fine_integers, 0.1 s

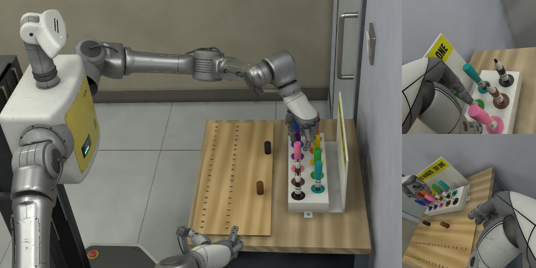R 521 -346 176, -27 91 -32, 93 16 -34, 104, tips 9 -10 133, 25 112 135, 6 113 135, -11 113 131. L 743 22 141, -4 -2 -100, -70 72 1, 20, tips 14 -25 134, 16 -74 135, 7 -48 79, -10 -43 70. Base. Camera 708 -1314 1269, -14 77 -63, 99 10 -10
52146,-34608,17639,-14259,-13202,-6124,10370,875,-1002,13306,2486,11229,13491,649,11270,13533,-1136,11312,13133,74271,2240,14131,11654,-28632,73,1967,1438,-2504,13397,1599,-7428,13526,722,-4754,7912,-1039,-4328,7009,0,0,0

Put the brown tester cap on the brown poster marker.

52132,-34588,17662,-14260,-13207,-6126,10370,876,-993,13309,2491,11221,13493,654,11266,13535,-1140,11305,13136,72693,1241,16925,11659,-28640,67,1981,1400,-2528,13373,1573,-7598,13511,717,-4754,8003,-1039,-4333,7108,-4,-3,0
